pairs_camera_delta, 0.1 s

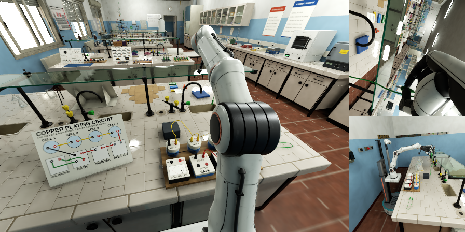R 254 -348 762, 81 2 59, -48 -55 68, 0, tips 24 52 155, 26 78 157, 9 64 90, -14 61 80, -31 59 73. Base. Camera 1599, 0 -81 -59

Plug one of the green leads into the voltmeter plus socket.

position x=+1 y=+0 z=+0 thumb thumb_x=+0 thumb_y=+4 thumb_z=-2 index index_x=+1 index_y=-4 index_z=-2 middle middle_x=+0 middle_y=+0 middle_z=+0 ring ring_x=-1 ring_y=+1 ring_z=-1 little little_x=+1 little_y=+0 little_z=+0 | base forward=+0 left=+1 turn_left=+0.0
